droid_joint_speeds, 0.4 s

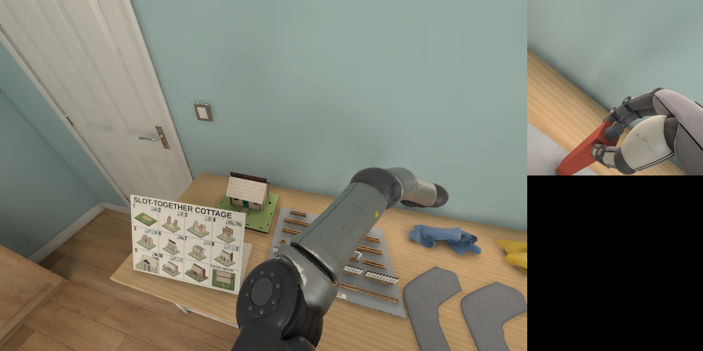R joints 59 123 -7 52 -98 61 104, -245 -648 176, 25 -1 -97, 0 -100 0, 21, tips 13 22 104, 20 56 105, 5 56 105, -8 34 49. Torso joints 830. Base. Head -75 40. Camera 70 -85 713, 21 -74 -64, -96 -27 0

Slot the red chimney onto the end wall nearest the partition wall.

[-0.48, -0.09, 0.16, 0.18, 0.16, 0.17, 0.07, 0.92, 0.000, 0.000, 0.000, 0.000, 0.000, 0.000, 0.000, 0.000, 0.000, 0.000, 0.003, -0.004, 0.000, 0.000, 0.000, 0.000, 0.00, 0.00]
